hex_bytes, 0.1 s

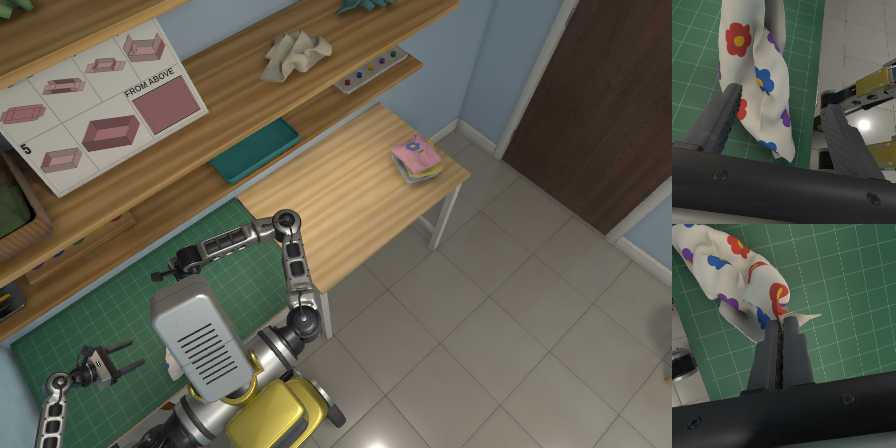R -525 1255 507, -42 91 -3, -59 -25 77, 2. L -649 1300 309, 61 58 54, 66 0 -75, 67. Base. Camera 2303, -2 86 50, 100 3 0

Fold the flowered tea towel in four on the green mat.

7FC80072D7D68087CCFF18307F47F67F682C809636800800800
